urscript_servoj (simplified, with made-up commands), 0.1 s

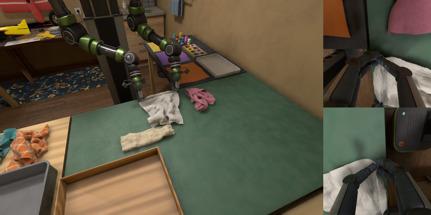R joints -52 4 75 -40 -57 -111, 399 89 18, 4 0 -100, -100 1 -4, 0, tips 0 -8 146, 12 4 147, -12 6 147. L joints 23 -15 96 23 -49 141, 394 319 25, -4 0 -100, 99 -11 -4, 0, tips 0 7 144, 12 -2 146, -12 -3 146. Torso joints 752. Base. Camera 1090 9 600, -68 21 -70, 33 94 -4
right: servoj([-0.9133, 0.0651, 1.3074, -0.6906, -0.9926, -1.9418])
right: rq_move(255)
right: set_thumb([0.000, -0.008, 0.146])
right: set_index([0.012, 0.004, 0.147])
right: set_middle([-0.012, 0.006, 0.147])
left: servoj([0.3983, -0.2590, 1.6727, 0.4096, -0.8600, 2.4534])
left: rq_move(255)
left: set_thumb([0.000, 0.007, 0.144])
left: set_index([0.012, -0.002, 0.146])
left: set_middle([-0.012, -0.003, 0.146])
set_torso([0.752])
set_base([0.000, 0.000, 0.0000])

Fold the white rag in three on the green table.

right: servoj([-0.9130, 0.0652, 1.3008, -0.6895, -0.9921, -1.9409])
right: set_thumb([0.000, 0.020, 0.129])
right: set_index([0.012, -0.017, 0.135])
right: set_middle([-0.012, -0.016, 0.135])
left: servoj([0.3984, -0.2590, 1.6731, 0.4090, -0.8604, 2.4542])
left: set_thumb([0.000, -0.018, 0.129])
left: set_index([0.012, 0.016, 0.135])
left: set_middle([-0.012, 0.018, 0.134])
set_base([0.000, 0.000, 0.0001])
